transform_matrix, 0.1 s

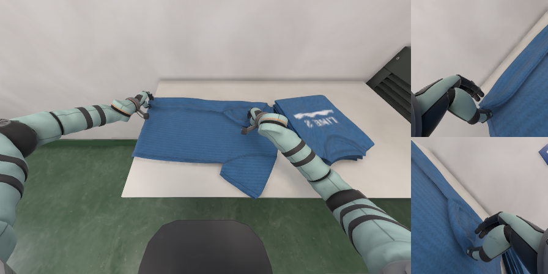R 585 -206 44, 31 -1 -95, 95 -4 31, 29, tips 13 19 104, 18 60 105, 3 60 105. L 721 286 36, 49 -9 -87, -85 14 -50, 28, tips 13 -19 104, 18 -60 105, 4 -60 105. Base. Head 0 45. Camera 162 0 517, 58 0 -82, 0 -100 0
right matrix: 0.040 0.951 0.306 0.585 0.999 -0.038 -0.015 -0.206 -0.003 0.306 -0.952 0.044; gripper: 0.029; thumb: 0.013 0.019 0.104; index: 0.018 0.060 0.105; middle: 0.003 0.060 0.105
left matrix: -0.169 -0.853 0.494 0.721 -0.986 0.145 -0.088 0.286 0.003 -0.501 -0.865 0.036; gripper: 0.028; thumb: 0.013 -0.019 0.104; index: 0.018 -0.060 0.105; middle: 0.004 -0.060 0.105
base: 0.000 0.000 0.000
head: -0.002 0.784

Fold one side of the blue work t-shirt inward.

right matrix: 0.040 0.951 0.306 0.584 0.999 -0.038 -0.015 -0.205 -0.003 0.306 -0.952 0.046; gripper: 0.028; middle: 0.004 0.060 0.105
left matrix: -0.169 -0.853 0.494 0.719 -0.986 0.145 -0.088 0.286 0.003 -0.501 -0.865 0.038; thumb: 0.013 -0.018 0.105; index: 0.018 -0.060 0.104; middle: 0.003 -0.060 0.106
head: -0.002 0.782
